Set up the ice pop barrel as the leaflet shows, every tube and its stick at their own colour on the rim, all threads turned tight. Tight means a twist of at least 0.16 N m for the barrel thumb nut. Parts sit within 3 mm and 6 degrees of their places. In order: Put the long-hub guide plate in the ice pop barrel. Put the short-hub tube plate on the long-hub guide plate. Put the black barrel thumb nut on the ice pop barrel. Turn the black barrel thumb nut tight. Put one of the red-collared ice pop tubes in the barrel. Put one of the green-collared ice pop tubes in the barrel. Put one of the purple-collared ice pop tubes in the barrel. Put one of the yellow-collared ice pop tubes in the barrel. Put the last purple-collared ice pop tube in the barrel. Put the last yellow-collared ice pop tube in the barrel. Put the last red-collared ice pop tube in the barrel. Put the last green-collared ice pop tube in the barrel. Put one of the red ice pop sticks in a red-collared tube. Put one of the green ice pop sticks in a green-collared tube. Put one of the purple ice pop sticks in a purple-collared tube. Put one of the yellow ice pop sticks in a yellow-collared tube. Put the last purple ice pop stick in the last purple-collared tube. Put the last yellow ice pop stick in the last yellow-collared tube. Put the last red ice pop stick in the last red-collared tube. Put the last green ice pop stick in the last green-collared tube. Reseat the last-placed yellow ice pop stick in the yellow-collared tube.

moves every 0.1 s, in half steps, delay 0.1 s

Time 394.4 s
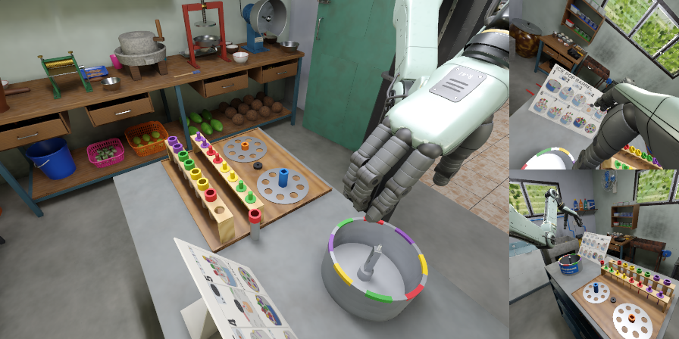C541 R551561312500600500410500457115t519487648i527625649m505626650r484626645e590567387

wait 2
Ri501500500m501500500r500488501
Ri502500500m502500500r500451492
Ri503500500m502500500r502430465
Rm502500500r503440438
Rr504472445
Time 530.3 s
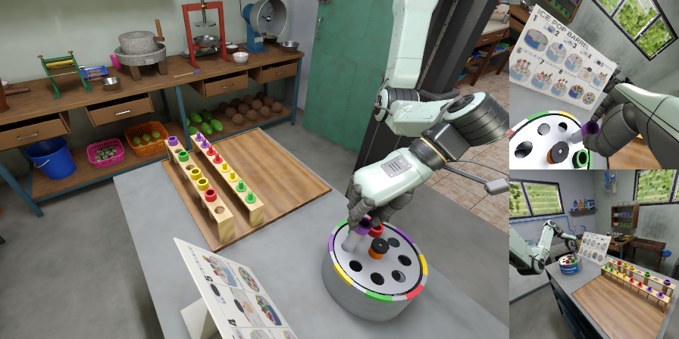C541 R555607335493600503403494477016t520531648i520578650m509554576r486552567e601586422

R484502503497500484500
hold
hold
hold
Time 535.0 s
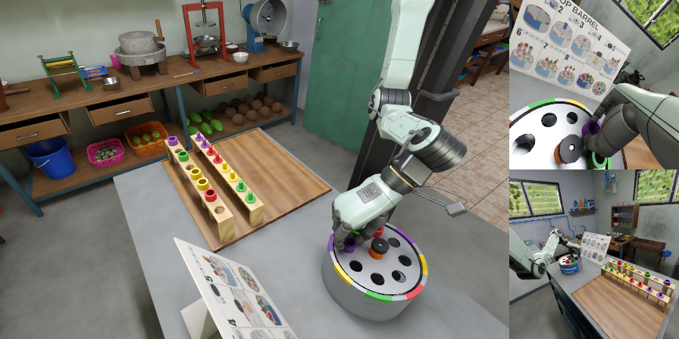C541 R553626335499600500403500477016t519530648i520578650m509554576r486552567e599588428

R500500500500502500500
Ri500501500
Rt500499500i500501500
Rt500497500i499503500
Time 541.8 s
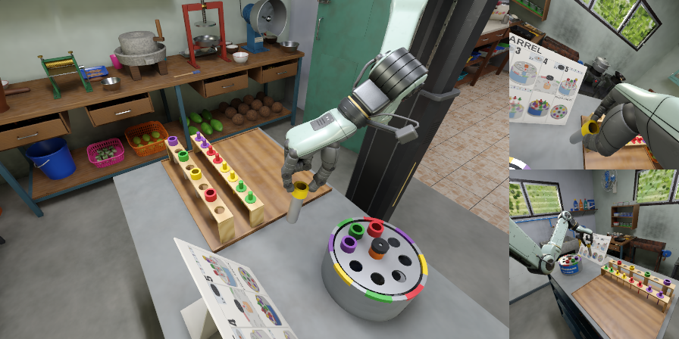C541 R526593347490599495401490492016t520531649i521579650m508554576r486552567e588585425

R586498447498510500500
R586500447496510502500
R588502447496508502500
R584506448498508500500
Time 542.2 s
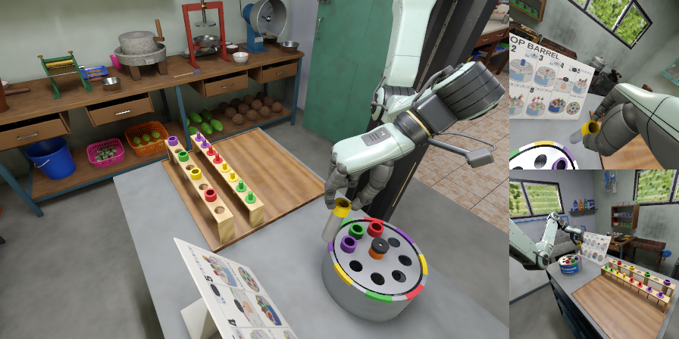C541 R545594335488599493401488500016t520531649i521579650m508554576r486552567e596583418

R569520457498508500500
R552534470498506500500
R527532486
R508520495
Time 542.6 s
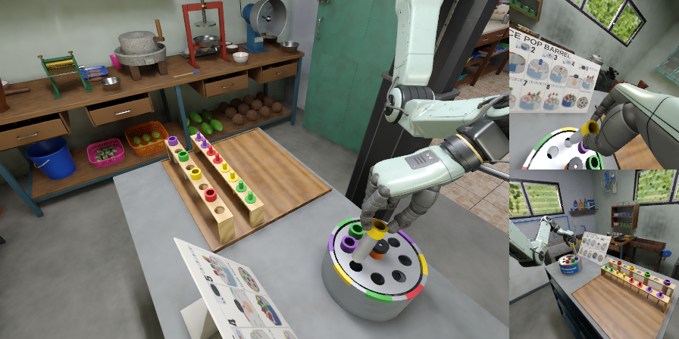C541 R559599326486599493401487506016t520531649i521579650m508554576r486552567e603580412

R500510500
hold
hold
hold
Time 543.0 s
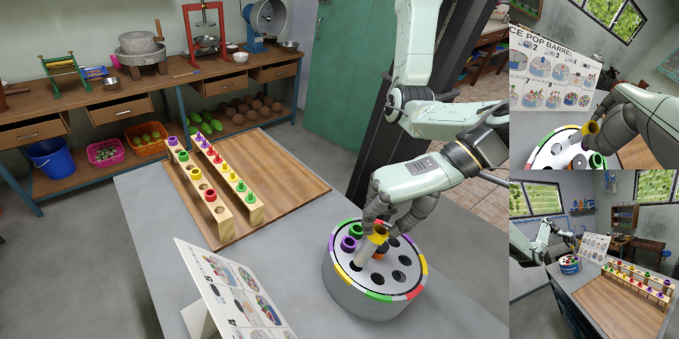C541 R559601326487599492401487505016t520531649i521579650m508554576r486552567e603580412

hold
hold
hold
R496508500
R494518498
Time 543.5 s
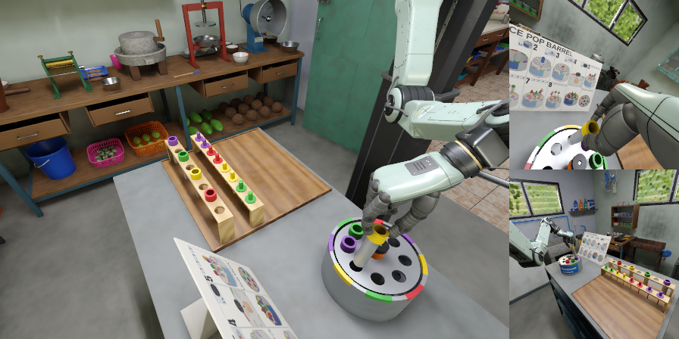C541 R559601326487599492401487505016t520531649i521579650m508554576r486552567e603580412

R494520498
R496516498
R500510500
R502506502
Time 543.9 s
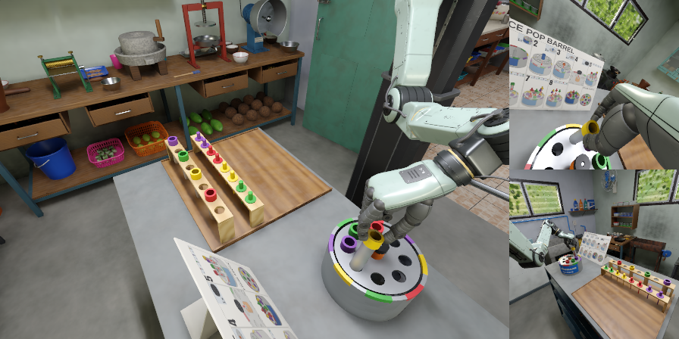C541 R558605325487599493401487505016t520531649i521579650m508554576r486552567e603581413

R496506498504500494500
R487508493507500485500
R479508490509500481500
R477508490509500481500t502510498
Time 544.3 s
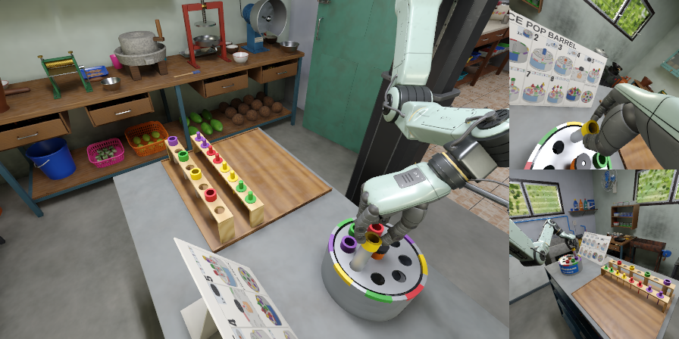C541 R557607325494600496400494505016t520531649i521579650m508554576r486552567e601580411

R485502493505500488500
hold
hold
hold
